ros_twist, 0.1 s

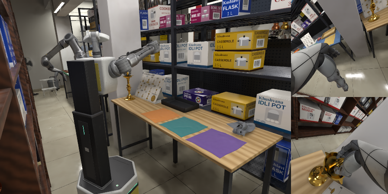R 571 129 276, 0 0 -100, -8 100 0, 28, tips 15 28 134, 26 73 135, 7 72 135, -11 43 71. L 100 652 269, 0 0 -100, -100 0 0, 104, tips 9 10 133, 25 -112 135, 7 -113 135, -11 -113 131. Base. Camera -986 -1153 597, 79 54 -28, 55 -83 -6

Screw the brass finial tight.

right_twist: {linear: {x: 0.000, y: 0.000, z: 0.000}, angular: {x: 0.00, y: 0.00, z: 0.00}}
right_gripper: {position: 0.022}
right_thumb: {thumb_x: 0.000, thumb_y: 0.000, thumb_z: 0.000}
right_index: {index_x: 0.000, index_y: -0.014, index_z: 0.000}
right_middle: {middle_x: 0.000, middle_y: -0.019, middle_z: 0.001}
right_ring: {ring_x: 0.000, ring_y: 0.000, ring_z: 0.000}
left_twist: {linear: {x: 0.000, y: 0.000, z: 0.000}, angular: {x: 0.00, y: 0.00, z: 0.00}}
left_gripper: {position: 0.104}
left_thumb: {thumb_x: 0.000, thumb_y: 0.000, thumb_z: 0.000}
left_index: {index_x: 0.000, index_y: 0.000, index_z: 0.000}
left_middle: {middle_x: 0.000, middle_y: 0.000, middle_z: 0.000}
left_ring: {ring_x: 0.000, ring_y: 0.000, ring_z: 0.000}
cmd_vel: {linear: {x: 0.000, y: 0.000}, angular: {z: 0.00}}
